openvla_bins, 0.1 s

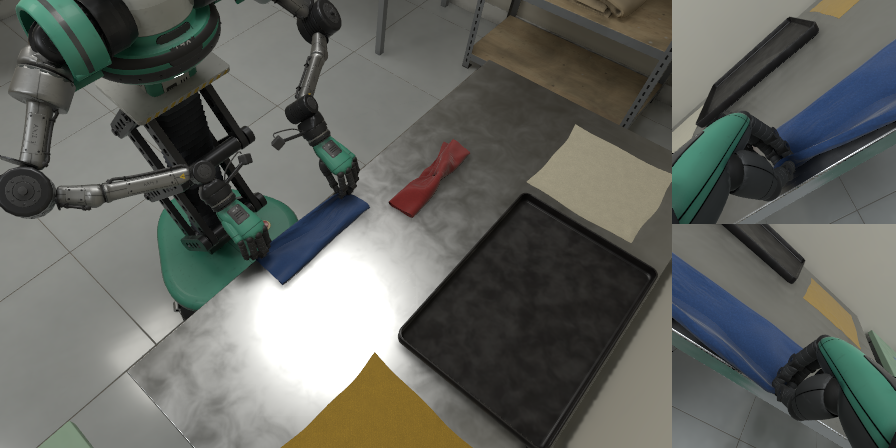R -178 55 1206, 13 66 74, 73 44 -52, 0, tips 16 49 121, 21 56 126, 4 55 125, -13 50 122, -27 53 109. L 7 -84 1302, 12 68 72, -72 -44 54, 0, tips 18 -46 121, 21 -60 126, 4 -59 125, -13 -55 122, -28 -57 109. Base. Camera 1042, 0 -57 -82

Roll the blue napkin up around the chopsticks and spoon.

126 127 129 128 128 128 8 127 121 130 128 132 129 128 130 128 128 130 128 128 130 128 126 127 130 128 128 128 0 128 132 130 128 126 129 128 127 129 128 127 128 128 127 128 128 128 128
